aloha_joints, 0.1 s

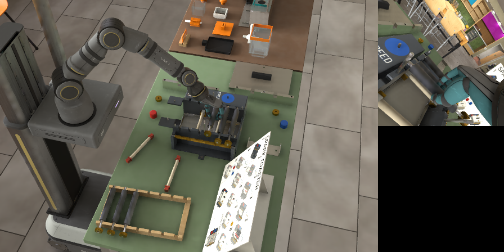R joints -33 40 -17 96 -24 13 44, 574 148 128, 0 -6 -100, 100 0 0, 17, tips 12 24 105, 17 53 106, 3 53 106. Torso joints 589. Base. Camera 823 -992 1458, -19 61 -77, 96 26 -3
[-0.578, 0.700, -0.297, 1.679, -0.426, 0.223, 0.772, 0.21, 0.012, 0.024, 0.105, 0.017, 0.053, 0.106, 0.003, 0.053, 0.106, 0.589, 0.000, 0.000, 0.000]

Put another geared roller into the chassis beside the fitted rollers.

[-0.582, 0.704, -0.303, 1.682, -0.427, 0.213, 0.777, 0.02, 0.014, 0.040, 0.100, 0.017, 0.041, 0.102, 0.003, 0.047, 0.104, 0.589, 0.000, 0.000, 0.000]
